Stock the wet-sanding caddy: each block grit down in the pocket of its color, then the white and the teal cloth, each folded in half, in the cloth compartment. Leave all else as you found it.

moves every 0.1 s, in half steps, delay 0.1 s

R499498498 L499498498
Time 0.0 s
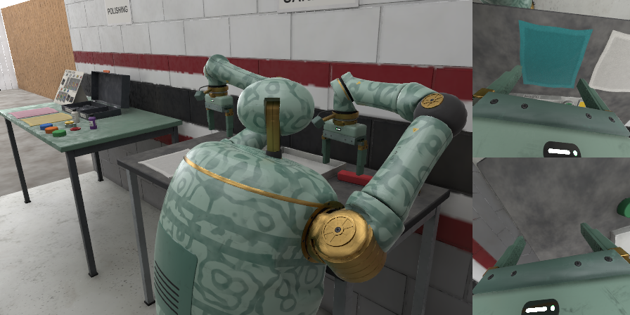C520 R572606497500600500443500582110e598554430 L482596565500600500442500582110e539568530

R499496498 L497496499
R497488499e497490497 L497488499e497490497
R497478499e492482497 L497480497e493482494
R497466497e489472494 L497468497502500499500e492474491
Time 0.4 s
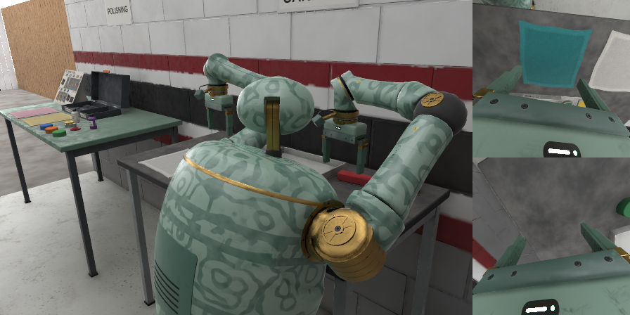C520 R572605497500600500443500582110e598554430 L482595565500600500442500582110e538567530

R497462497502500499500e486466493 L497462497e489466489
R497452499e482458493 L499452498e486458487
R497450497e481458495 L498450496e486456487
R499456498499500498500e483460496 L497456499e486460488
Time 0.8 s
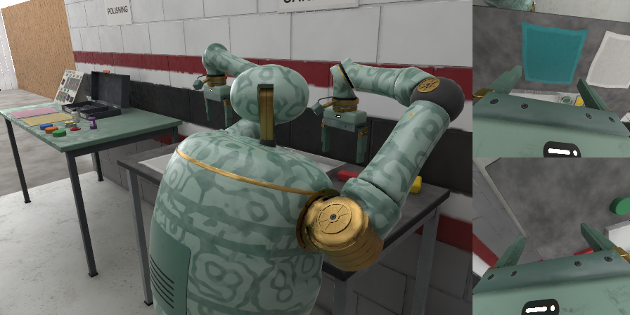C520 R571596496500600501443499582110e595547429 L482586565500600500442500582110e536560527

R500458500e483460496 L497458499499500498500e486460488
R498454501e482456494 L500454500e486456488
R497452499e482456494 L499454498e487458486
R499454498e484458494 L499454498e490460487
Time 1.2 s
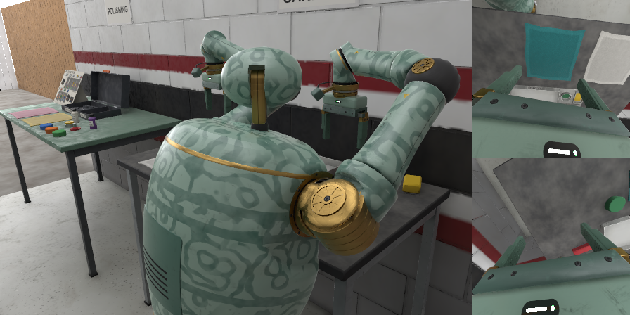C520 R571586496501600500443500582110e591538428 L481577565501600500442500582110e533551525

R500454500e482456494 L500454500e488458488
R499454498e482454494 L500452500e488458488
R497452499e482454494 L497452499e488456488
R499452498e482454494 L499452498e488456488
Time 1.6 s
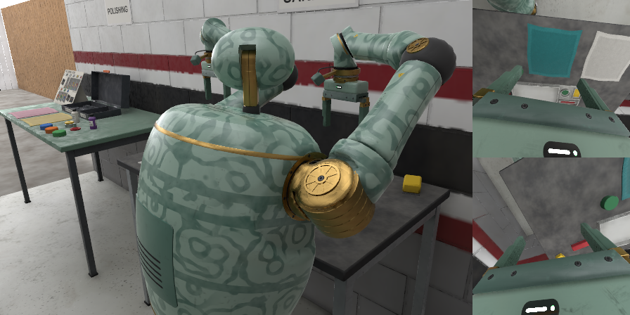C520 R571577496501600500443500582110e587529427 L481567565500600500442500582110e531542522

R500456500e485458495 L500456500e491460489
R500456500e485458495 L500456500e491460489
R500454500e483456496 L500454500e489456489
R499454498e483458496 L499454498e489458489
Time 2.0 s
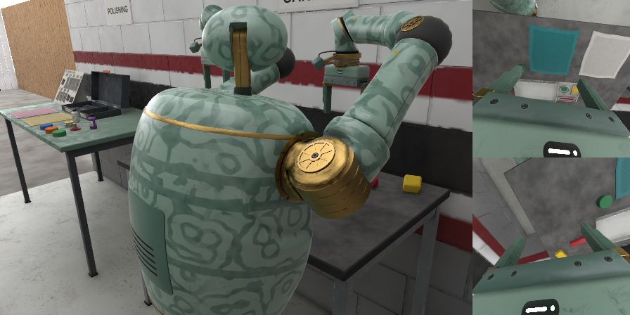C520 R571567496501600500443500582110e584519426 L482558565500600500442500582110e528533520

R500460500e488464497 L499460498e492464491
R500462500e488464498 L500460500e492464491
R500458500e488462498 L501458502e492462491
R497458499e487460499 L500458500e492460492
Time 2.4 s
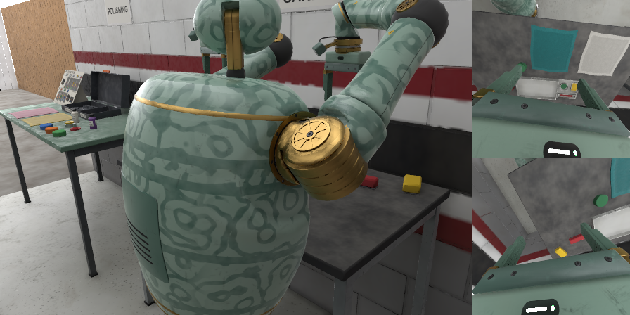C520 R571559496501600500443500582110e581511425 L482549565500600500442500582110e526525518

R498458501e487460499 L499458498500500500500e492460492
R500454500501500502500e487458499 L500454500e492458491
R502456499e487458499 L500456500e491458493
R502462499e489462500 L500460500e493462494
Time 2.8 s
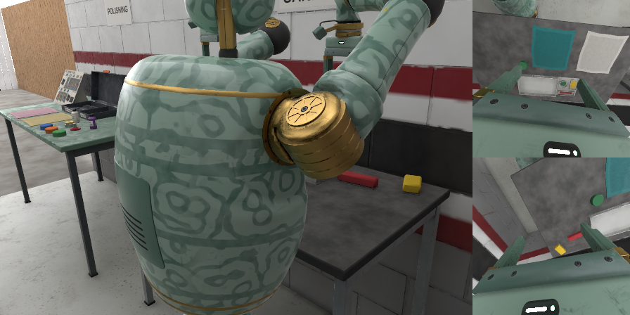C520 R571550497500600500443500582110e578503425 L482540565500600500442500582110e524516516

R500460500e489462500 L500460500e493462494
R500462500e490462502 L500462500e493464494
R500472500e494468501 L500470500e496472495
R500480500e496476502 L502478499e498480496
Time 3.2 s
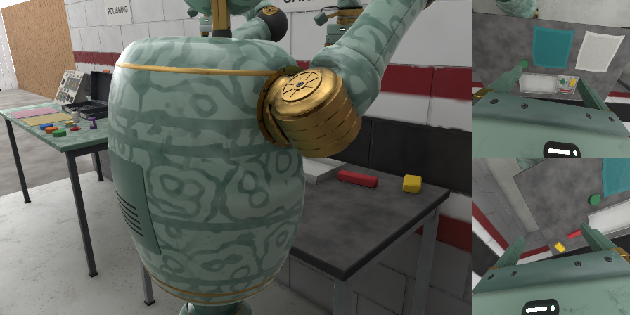C520 R571542497500600500443500582110e576495425 L482532565500600500442500582110e523509515

R500490500e499488503 L502490499e499490498
R500496500 L500496500
hold
L498496501501500502500
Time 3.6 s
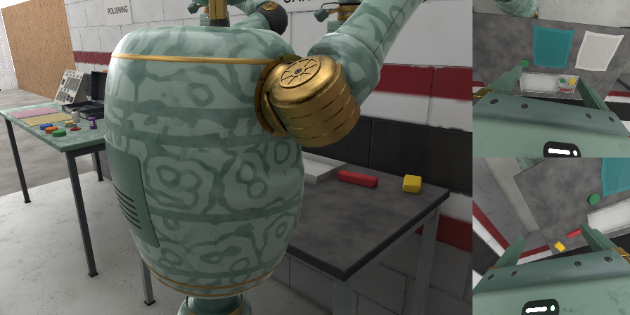C520 R572541497500600500443500582110e576492425 L482531565500600500442500582110e523506515

hold
L499498498
B501503496
B503512484
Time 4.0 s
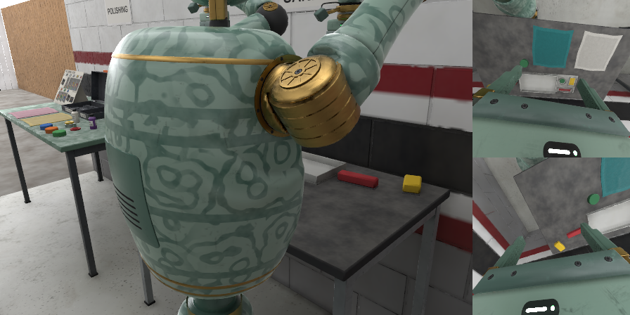C520 R572541497500600501443500582110e576492425 L482531565499600500442500582110e523506515

B507524468
R498500505498500501500 B511536453
R499500507 B515546441
B517552433
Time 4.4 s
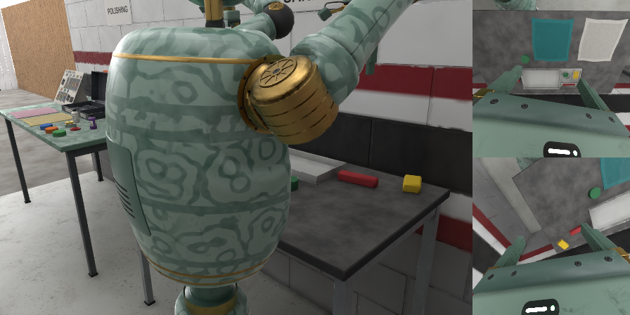C520 R575540498500600500452500588110e573492426 L493530575499600500451499587110e528506520

B519556427
B519555427
B518553429
B516548437
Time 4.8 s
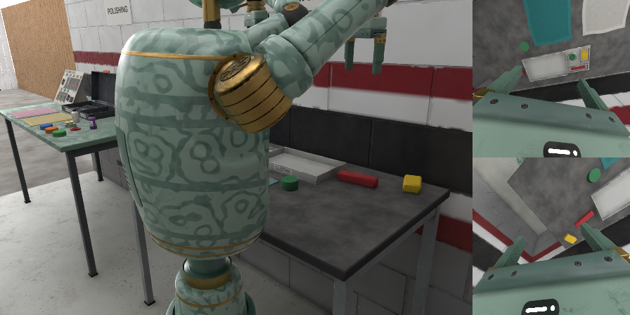C520 R583541501500600500471500596110e566492431 L519531594499600500470500595110e541506532

B513541447
B509531460
B505519475
hold
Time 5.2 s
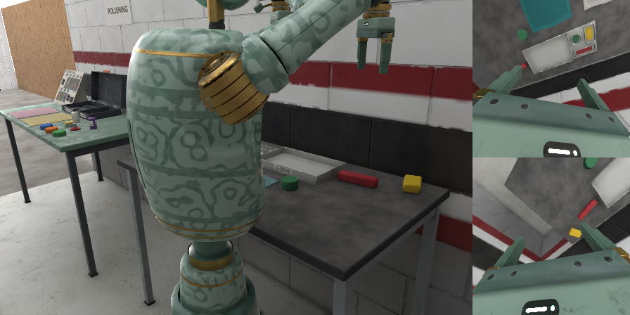C520 R589541503499600500485500599110e561492436 L539531603499600500484500599110e552506539

hold
hold
hold
hold
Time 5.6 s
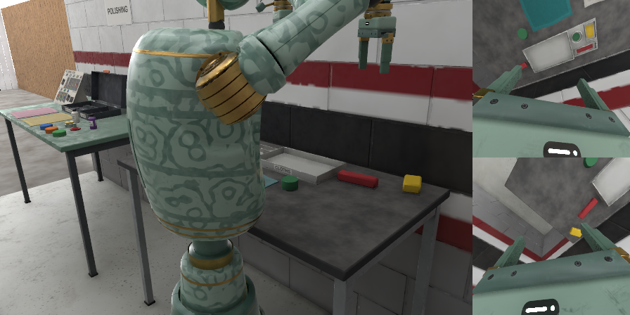C520 R589540502500600500486500599110e561492436 L540530603500600501485499599110e554506540

hold
hold
R496508486500516500460
R494516476500534500460
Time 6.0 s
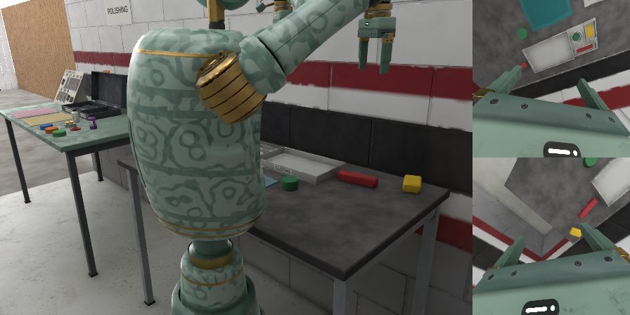C520 R589541502500600500486500599108e561492436 L540531603500600500485500599110e554506540

R491526465500552500460
R490532456500564500474
R490536450500572500500
R490538450500574500500
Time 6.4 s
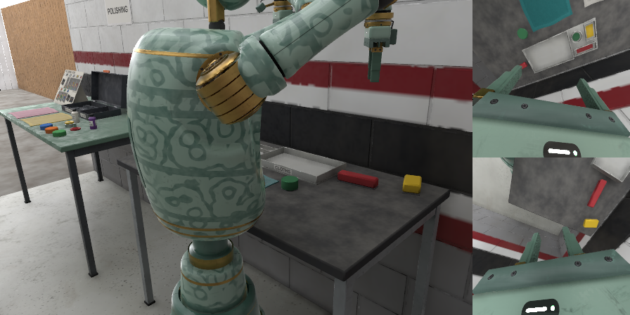C520 R588547494500600500525500597044e563493428 L540531603499600500485500599110e554506540

R489538453500572500500
R489538453500572500500
R490536452500574500500
R490536450500574500500
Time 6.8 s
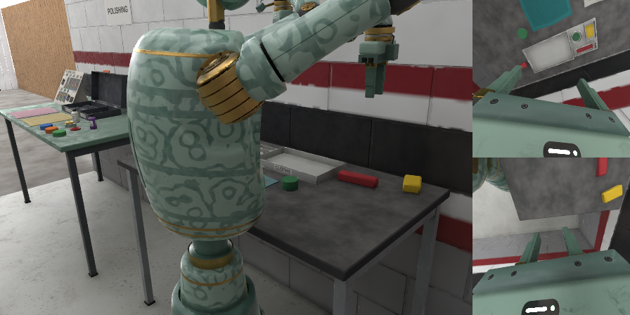C520 R585555484500600501570500571044e566496416 L540531603499600500485500599110e554506540

R490536450500572500500
R488536451500572500500
R489536453500572500500
R489538453500572500500
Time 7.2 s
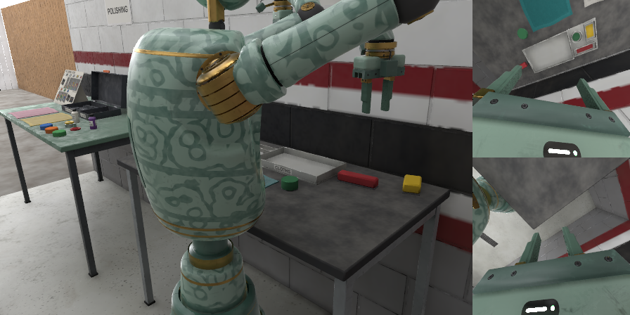C520 R583563474500600501596499527044e567499405 L540531603500600500485500599110e554506540

R490538452498574501500
R490536452500574500500
R490536452500572500500
R488538451500572500500
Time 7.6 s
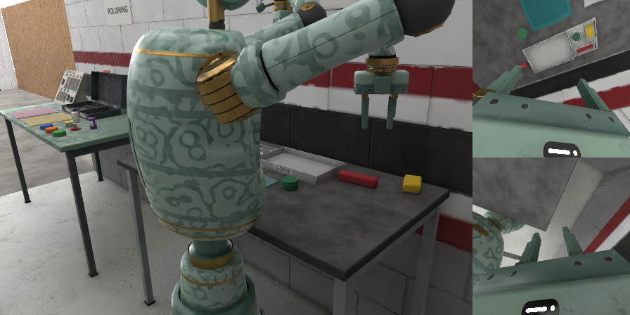C520 R581571464501600500597500475044e567503396 L540531603500600500485500599110e554506540

R490538452500572500500
R489538453500572500500
R488538451500574500500
R490536450500572500500
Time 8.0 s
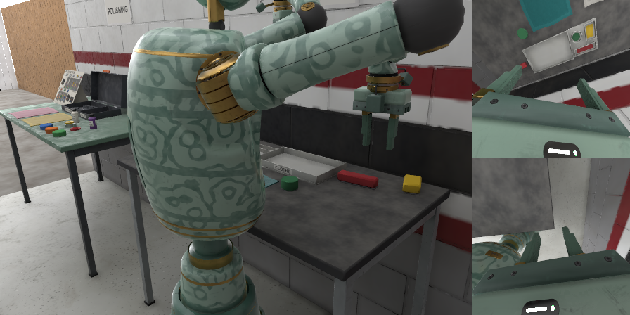C520 R579579454501600500572500431044e566509386 L540531603500600500485500599110e554506540

R490538450500572500500
R490538452500572500500e484522461
R489538453500572500500e482522462
R489536453500574500500
